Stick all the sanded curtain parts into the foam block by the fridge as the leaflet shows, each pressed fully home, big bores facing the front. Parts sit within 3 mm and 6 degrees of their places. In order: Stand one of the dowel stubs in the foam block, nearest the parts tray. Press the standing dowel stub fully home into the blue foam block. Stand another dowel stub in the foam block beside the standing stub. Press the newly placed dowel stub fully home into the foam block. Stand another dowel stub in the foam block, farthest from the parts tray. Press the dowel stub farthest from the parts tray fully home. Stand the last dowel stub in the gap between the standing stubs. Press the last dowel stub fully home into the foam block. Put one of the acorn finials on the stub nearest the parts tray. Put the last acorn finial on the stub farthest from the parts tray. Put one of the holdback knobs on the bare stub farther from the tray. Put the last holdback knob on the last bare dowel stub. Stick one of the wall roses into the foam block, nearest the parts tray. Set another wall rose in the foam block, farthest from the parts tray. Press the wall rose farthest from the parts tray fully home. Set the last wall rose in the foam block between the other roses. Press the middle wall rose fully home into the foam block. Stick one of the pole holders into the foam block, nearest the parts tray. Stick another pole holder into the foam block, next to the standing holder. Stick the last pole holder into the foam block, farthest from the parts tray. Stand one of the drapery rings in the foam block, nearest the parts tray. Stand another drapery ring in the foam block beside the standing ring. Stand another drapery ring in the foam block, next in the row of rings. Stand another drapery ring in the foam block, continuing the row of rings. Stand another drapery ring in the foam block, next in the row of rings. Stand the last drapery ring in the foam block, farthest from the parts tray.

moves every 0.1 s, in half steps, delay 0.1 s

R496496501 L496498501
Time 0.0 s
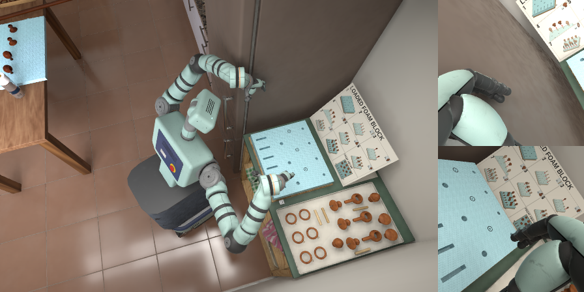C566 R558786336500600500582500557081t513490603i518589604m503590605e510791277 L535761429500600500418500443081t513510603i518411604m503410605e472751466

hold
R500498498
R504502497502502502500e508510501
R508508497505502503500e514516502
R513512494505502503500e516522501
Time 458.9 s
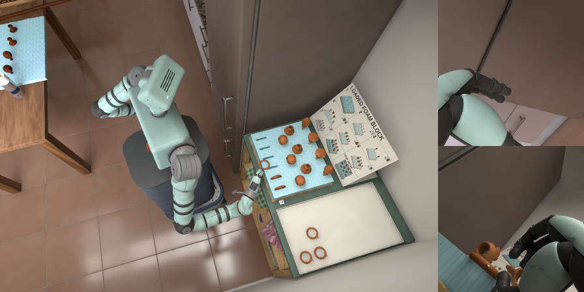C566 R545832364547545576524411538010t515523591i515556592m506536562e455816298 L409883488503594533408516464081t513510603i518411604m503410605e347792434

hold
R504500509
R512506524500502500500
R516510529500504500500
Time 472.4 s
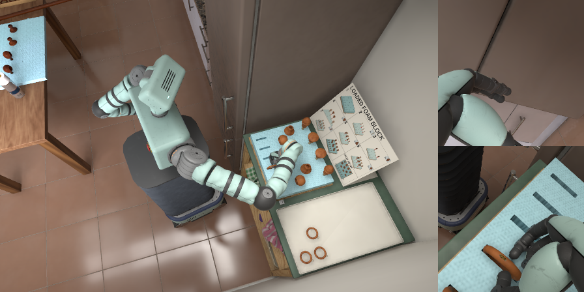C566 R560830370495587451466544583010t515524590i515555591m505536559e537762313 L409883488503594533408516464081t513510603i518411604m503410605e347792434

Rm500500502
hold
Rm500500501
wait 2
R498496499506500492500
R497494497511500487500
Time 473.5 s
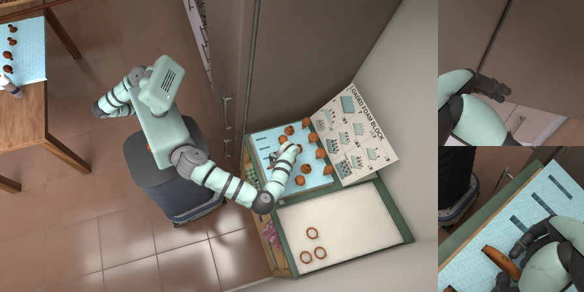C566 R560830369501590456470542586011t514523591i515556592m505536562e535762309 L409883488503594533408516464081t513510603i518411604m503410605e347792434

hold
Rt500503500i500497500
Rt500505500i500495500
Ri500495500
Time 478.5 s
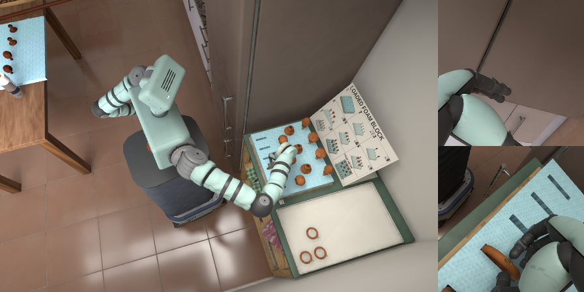C566 R560830369506591459472541587010t514523590i515555591m505536562e533762306 L409883488503594533408516464081t513510603i518411604m503410605e347792434

Ri500496500
Ri500496500
Rt500501500i500496500
Rt500501500i500495500
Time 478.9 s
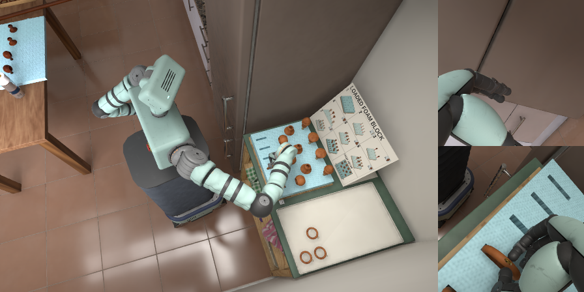C566 R560830369506591459472541587003t515528590i515551591m505536562e533762306 L409883488503594533408516464081t513510603i518411604m503410605e347792434

Rt500502500i500501500
Rt500503500i500501500
Rt500504500
Rt500504500
Rt500500499i500498499
Rt500501498i500496498m500500498
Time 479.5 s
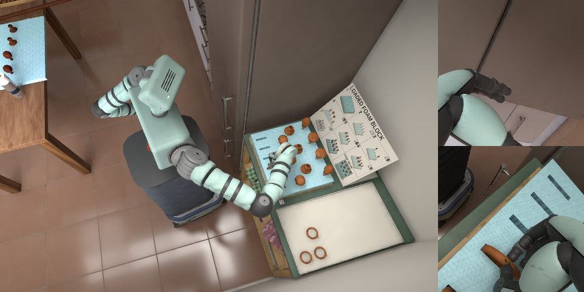C566 R560830369506591459472541587000t515531591i515550592m505536562e533762306 L409883488503594533408516464081t513510603i518411604m503410605e347792434

Rm500500497
hold
Rm500500497
hold
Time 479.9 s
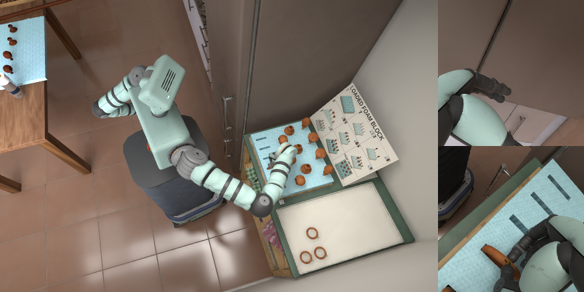C566 R560830369506591459472541587000t514531589i515549591m505536560e533762306 L409883488503594533408516464081t513510603i518411604m503410605e347792434

Rt501502500m500500497
R500496500497500505500
R502494501490500515500m500501498
R503496503486500518500
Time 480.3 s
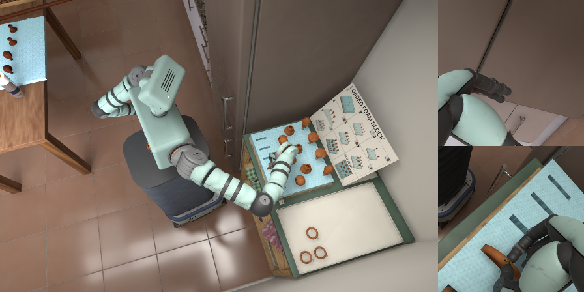C566 R560830369503590457471542586000t515531590i515549591m505536556e534762307 L409883488503594533408516464081t513510603i518411604m503410605e347792434

R503502505490500515500
R501504504494500510500t500502499
R498500501i500498500
hold
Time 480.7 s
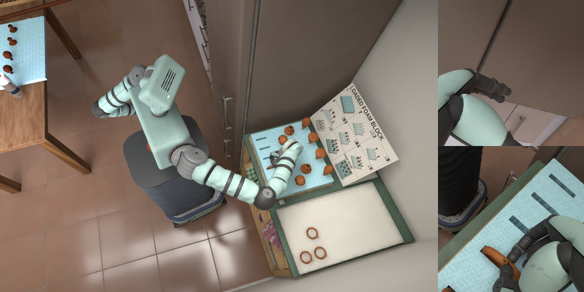C566 R560830370494587452467544583000t515531590i515548591m505537556e537762313 L409883488503594533408516464081t513510603i518411604m503410605e347792434

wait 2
Rt500501500i500499500
Rt500501500i500500499
Rt500499500i500501500
Rt500498500i500502500
Rt500497500i500503500
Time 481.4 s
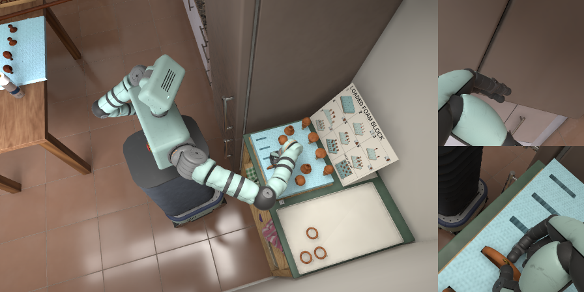C566 R560830370494587451467544583000t515530590i515549591m505537556e537762313 L409883488503594533408516464081t513510603i518411604m503410605e347792434

Rt500497500i499503500
Rt500495500i499505500m500499503
Rm500499504
Rm500500505
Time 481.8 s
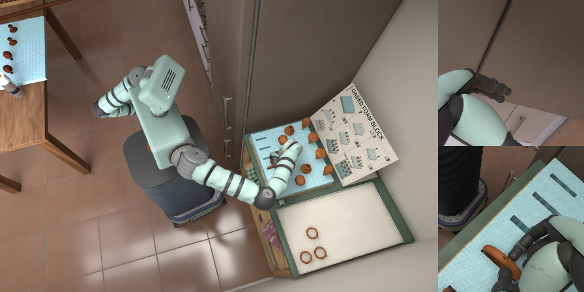C566 R560830370494587451467544583006t515526590i515553591m505537556e537763313 L409883488503594533408516464081t513510603i518411604m503410605e347792434

Ri500501501
Ri500501501m500500503
hold
hold
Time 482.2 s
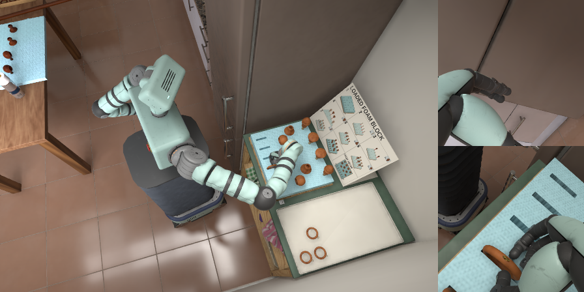C566 R560830370494587451467544583010t515524590i515556592m505537562e537763313 L409883488503594533408516464081t513510603i518411604m503410605e347792434

R496494499503498489500
R494492500506498482500
R494494500505500488500
hold
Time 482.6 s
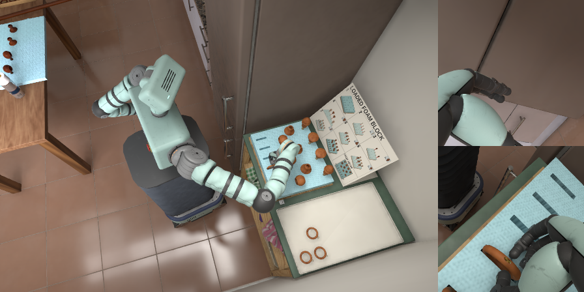C566 R560830370502589454469545584010t515524590i515556592m505536562e536762310 L409883488503594533408516464081t513510603i518411604m503410605e347792434

hold
hold
hold
hold
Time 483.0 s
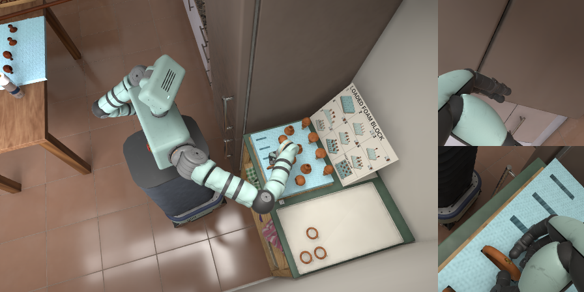C566 R560830370502589454470544584010t515524590i515556592m505536562e535762309 L409883488503594533408516464081t513510603i518411604m503410605e347792434

R499498498
R499498498499500498500
hold
hold
Rt500505500i501495500
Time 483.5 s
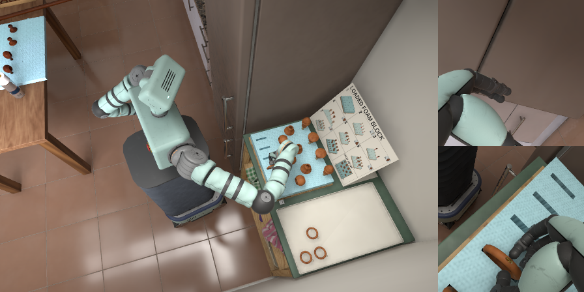C566 R560830369503589454470545584010t515524590i515556592m505536562e535762309 L409883488503594533408516464081t513510603i518411604m503410605e347792434

hold
Ri500495500
Ri500495500
Ri500495500
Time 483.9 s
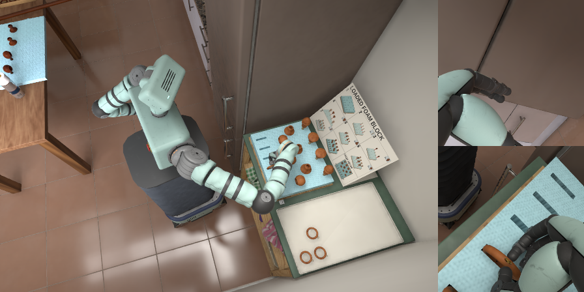C566 R560830369503589454470545584003t515528590i515551592m505536562e535762309 L409883488503594533408516464081t513510603i518411604m503410605e347792434

Rt500501500i501495499
Rt499502500i500500499
Rt500501500
Rt500501499i500497498m500500499
Ri501495499m500500497
Rt500501499i501495499
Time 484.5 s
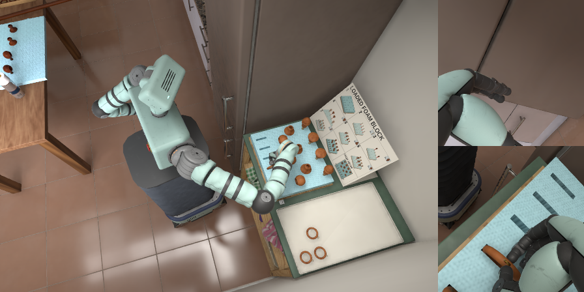C566 R560830369503589454470545584000t515529590i515548592m505536562e535762309 L409883488503594533408516464081t513510603i518411604m503410605e347792434

Rm500500497
Rt500502499m500500497
hold
Rm500500498
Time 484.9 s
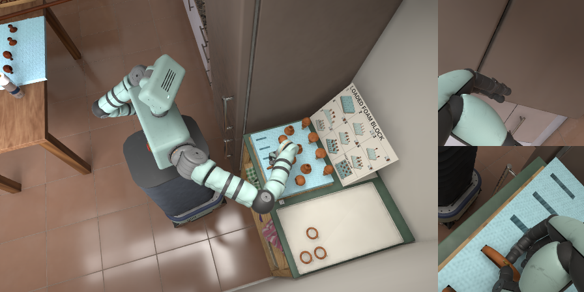C566 R560830370503589454470545584000t515529590i516547592m505537558e535762309 L409883488503594533408516464081t513510603i518411604m503410605e347792434

R502494499499500504500
R502492499495500514500
R502494499496500516500
R502502499498500509500m500501499
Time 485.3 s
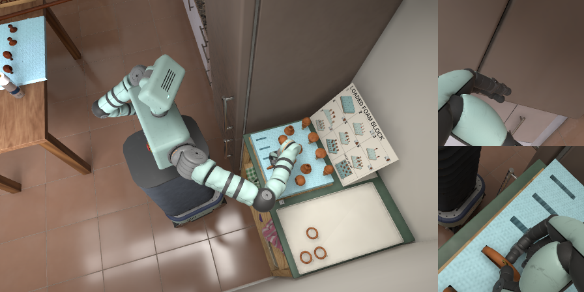C566 R560829370497588452467544583000t515530590i516547592m505537556e536762311 L409883488503594533408516464081t513510603i518411604m503410605e347792434

R501504498
R499502498498500501500t501501499
hold
hold
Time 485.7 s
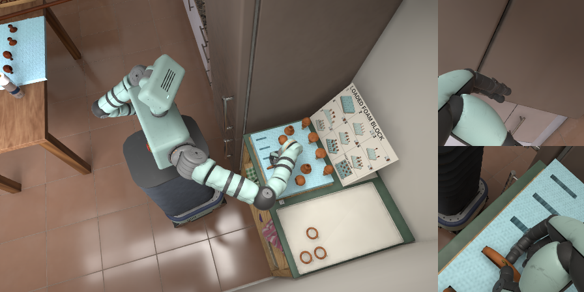C566 R560830370495587451466545583000t515529589i516546592m505537556e537762313 L409883488503594533408516464081t513510603i518411604m503410605e347792434

Ri500498499
Rt500501500i500499500
Rt499500500i500500501
Rt500499500i500501500
R501498498t500498500i500502500
Rt500497500i500502499
Rt500497500i500503500
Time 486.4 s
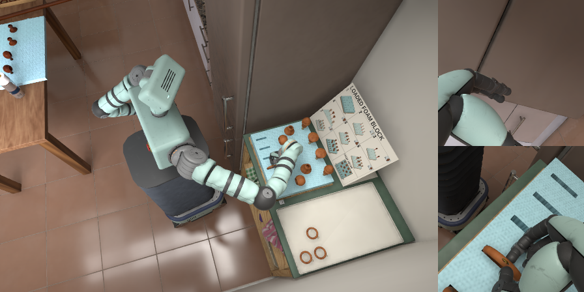C566 R560830369495587451466545583003t515528589i516549592m505538556e537762313 L409883488503594533408516464081t513510603i518411604m503410605e347792434

Rt500495501i499508500m500499503
Rt500497501m500499504
Ri499504500m500500505
Rm500500504
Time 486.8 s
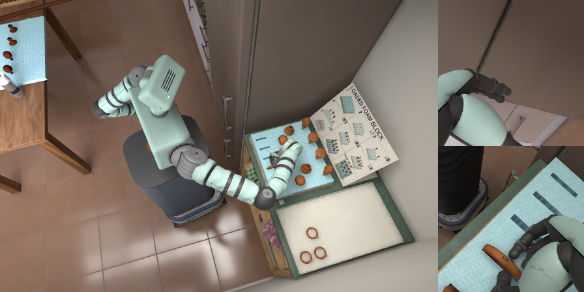C566 R560830369495587451466545583010t515524590i515556592m505536559e537762313 L409883488503594533408516464081t513510603i518411604m503410605e347792434

hold
hold
R497486505
R499474511
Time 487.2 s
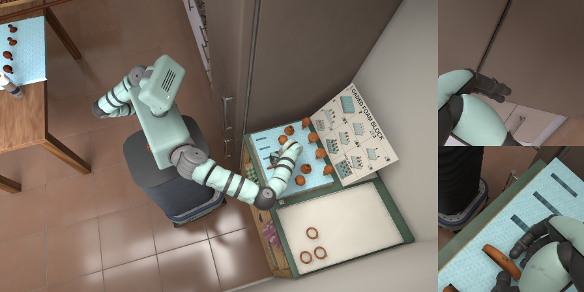C566 R560830369495587451466544583010t515523590i514556592m505537562e537762313 L409883488503594533408516464081t513510603i518411604m503410605e347792434

R500458508502492499500
R504448501504482501500
R511456480506466500500
R516470460506452500500
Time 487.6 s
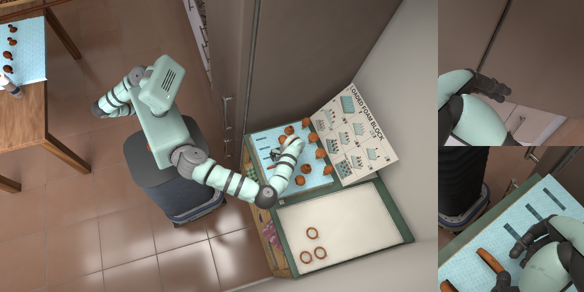C566 R562821370500588453458542580010t515523590i514556592m505537562e538758313 L409883488503594533408516464081t513510603i518411604m503410605e347792434

R519480454509446502500
R520486451509444502500
R522490449507444504500
R522490451507444504500
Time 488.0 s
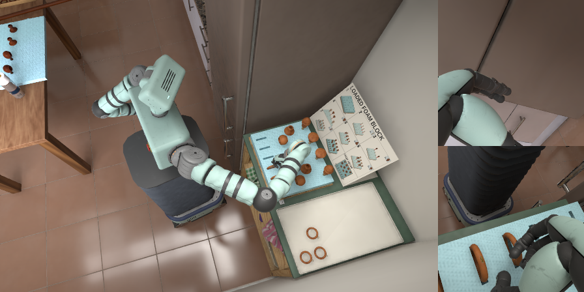C566 R567818360517591463428537559010t515523590i514556592m505537562e536753309 L409883488503594533408516464081t513510603i518411604m503410605e347792434

R521492453507444504500
R520494451505444505500
R522494451504444507500
R523496453504444507500
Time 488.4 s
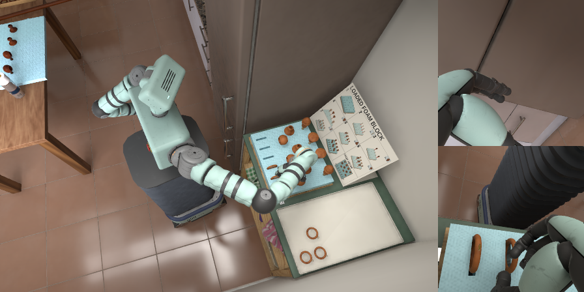C566 R572817349526594478408531525010t515523590i514556592m505537562e535749307 L409883488503594533408516464081t513510603i518411604m503410605e347792434

R523496453504444507500
R522496451504444507500
R524496450502444508500
R525496452500444508500
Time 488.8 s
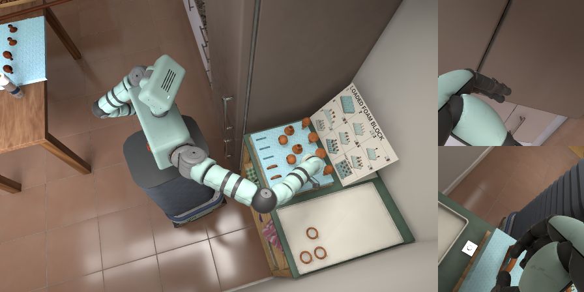C566 R577817338526596493404525485010t515523590i514556592m505537562e534746307 L409883488503594533408516464081t513510603i518411604m503410605e347792434

R525496452500444508500
R523496453498444509500
R523496455498444507500
R525498454498444507500
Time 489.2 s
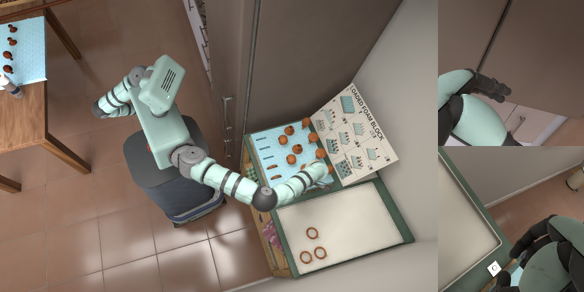C566 R583817328519598503418518446010t515523590i514556592m505537562e535744308 L409883488503594533408516464081t513510603i518411604m503410605e347792434

R525498454496444507500
R525500454496442507500
R525504454495442505500
R523508455493444506500
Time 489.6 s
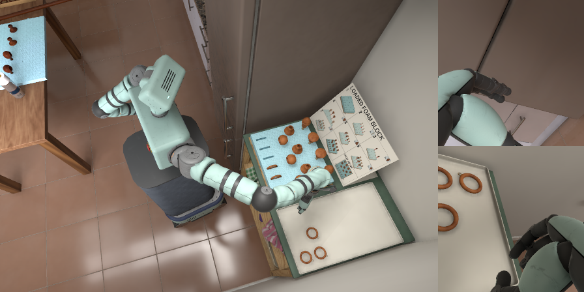C566 R588817317511599508448512415010t515523590i514556592m505537562e534743307 L409883488503594533408516464081t513510603i518411604m503410605e347792434

R523514455493444506500
R526520456493444504500
R526528456492444502500
R524538457492444502500
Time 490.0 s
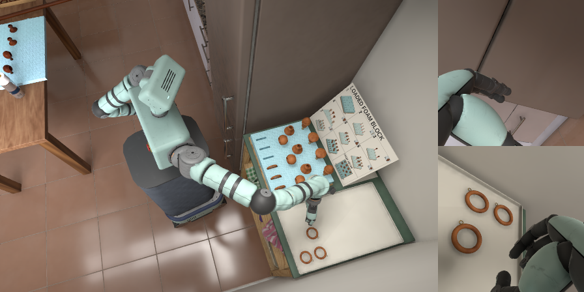C566 R594822307502600506488506401010t515523590i514556592m505537562e533743305 L409883488503594533408516464081t513510603i518411604m503410605e347792434

R520556459492448502500
R518570466492454500500
R511568480496470499500
R504554493499486498500
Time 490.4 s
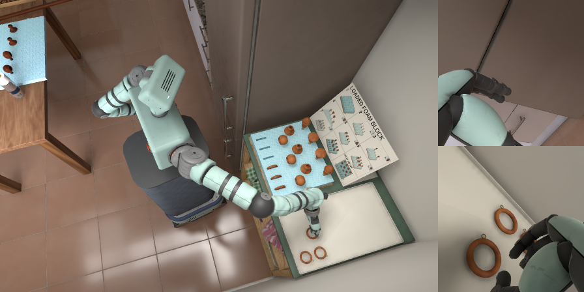C566 R598835298498600500524500403011t515523590i514556592m505537562e533750304 L409883488503594533408516464081t513510603i518411604m503410605e347792434

R500530500
R498508501
hold
R499496502
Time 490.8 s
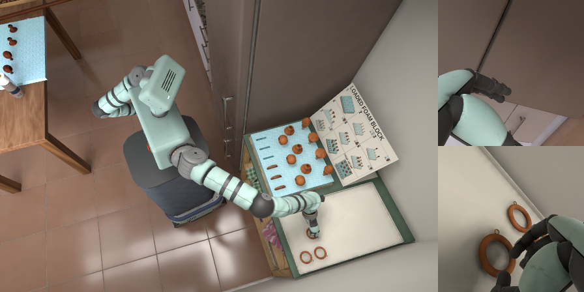C566 R599841297499600500527500404011t515523590i514556592m505537562e533755304 L409883488503594533408516464081t513510603i518411604m503410605e347792434

hold
hold
R501496504
R501494504
hold
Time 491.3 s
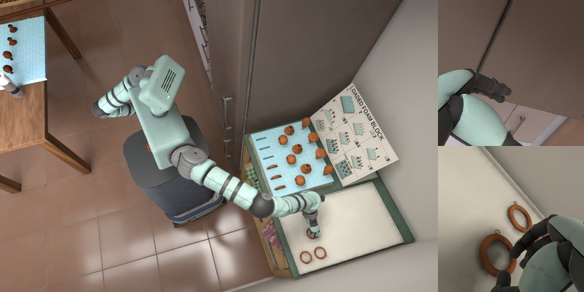C566 R599841297499600500527500404011t515523590i514556592m505537562e533755305 L409883488503594533408516464081t513510603i518411604m503410605e347792434

hold
hold
R496512501499502498500
R497528503
R501530502
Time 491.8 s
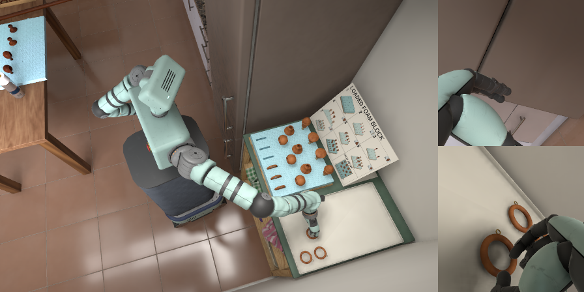C566 R599843297500600500527500404011t515523590i514556592m505537562e533755305 L409883488503594533408516464081t513510603i518411604m503410605e347792434

R500524500
R498512501
hold
hold
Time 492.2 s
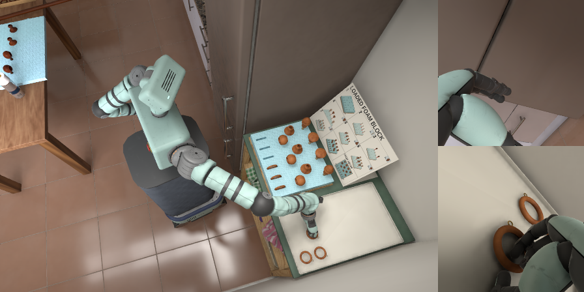C566 R599848297500600500526500404010t515523590i515556591m505537562e534759307 L409883488503594533408516464081t513510603i518411604m503410605e347792434

Rt500505500i500496500
hold
Ri500496501
Ri500496501
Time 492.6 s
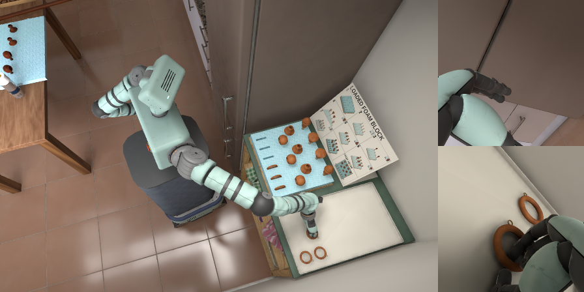C566 R599848297500600500526500404006t515527590i515553591m505537562e534760307 L409883488503594533408516464081t513510603i518411604m503410605e347792434

Ri500496501
Rt500501500i500496500
Rt500502500i501496500
Rt500499500i500499500
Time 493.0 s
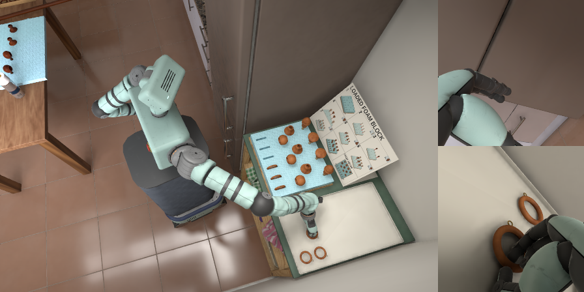C566 R599848297500600500526500404002t515528590i515549591m505537562e534760307 L409883488503594533408516464081t513510603i518411604m503410605e347792434

Rt500501499i500499499m500500499
Ri500499499m500500497
R499494502t500503499i500498500
R499488502m500500497
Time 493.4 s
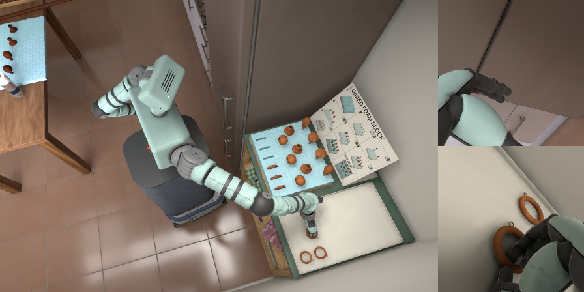C566 R599848297500600500526500404001t515528590i515548591m505537561e534760307 L409883488503594533408516464081t513510603i518411604m503410605e347792434

R500482500m500500497
R500476500i501497499
R498478501t501503499m500500498
hold
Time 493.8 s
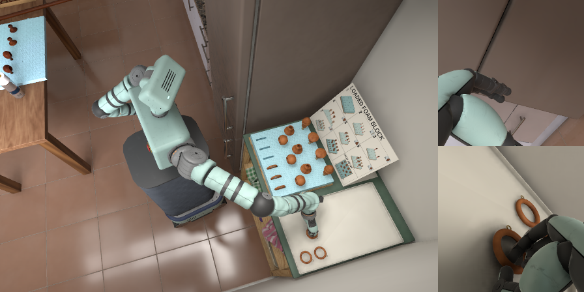C566 R599845297500600500527500404000t515529590i515548592m506537557e534757306 L409883488503594533408516464081t513510603i518411604m503410605e347792434

hold
hold
hold
hold
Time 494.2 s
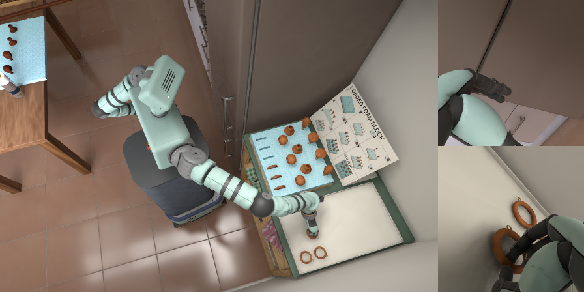C566 R599844297500600500527500404000t515529590i516547592m506537556e534757305 L409883488503594533408516464081t513510603i518411604m503410605e347792434

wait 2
R497474503500502500500
R494448508500504500500
R486430524498510499500
R478422541498518499500
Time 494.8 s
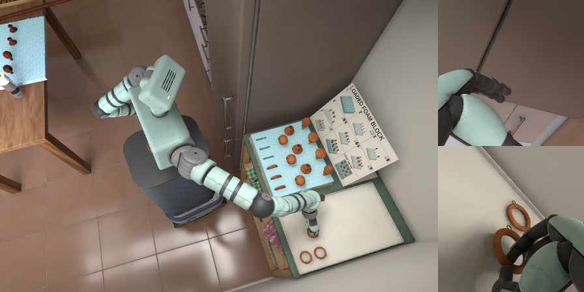C566 R598839298500600500525500403000t515529590i516547592m506537556e533753304 L409883488503594533408516464081t513510603i518411604m503410605e347792434

R468428558498526501500
R461440572496532501500
R457454582496538501500
R455466586496540501500
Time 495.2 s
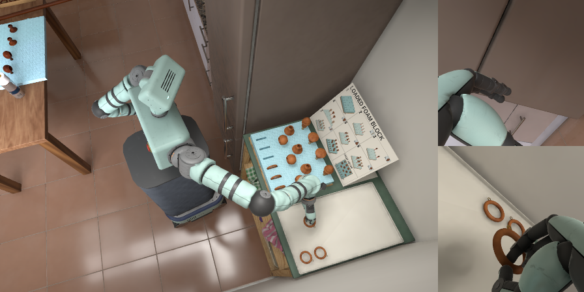C566 R592824310502600498507498400000t515529590i516547592m506537556e533744305 L409883488503594533408516464081t513510603i518411604m503410605e347792434

R453478589497540503500
R452488591497542503500
R452494591496542501500t500502500i500496498
R452496591497542503500
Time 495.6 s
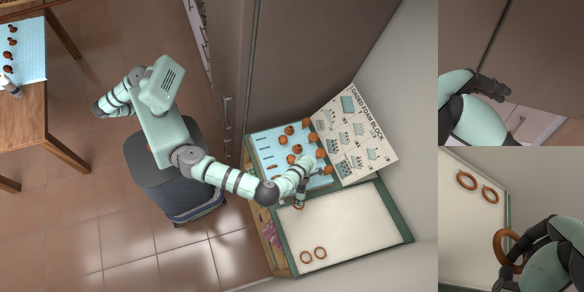C566 R582820329500600495476495403000t515529590i516547592m506537556e537742313 L409883488503594533408516464081t513510603i518411604m503410605e347792434

R452498591497542503500
R451498589497542503500
R451498589499542502500
R451500589499542502500
